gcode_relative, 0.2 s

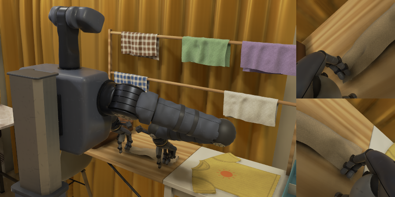R 398 -221 20, -6 1 -100, 99 -11 -6, 36, tips 15 22 124, 24 72 125, 6 73 125, -10 40 66, -22 39 59. L 421 2 27, -5 1 -100, -99 11 5, 35, tips 15 -22 124, 24 -72 125, 6 -72 125, -10 -40 66, -22 -39 60. Base. Camera -715 -689 680, 86 43 -28, 46 -89 4

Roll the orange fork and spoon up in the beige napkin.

T1 G91 G1 X-13.3 Y2.2 Z-0.2 A0.3 B1.2 C0.0 S35.7
T2 G91 G1 X-11.1 Y1.0 Z-1.7 A0.1 B1.5 C0.0 S35.8
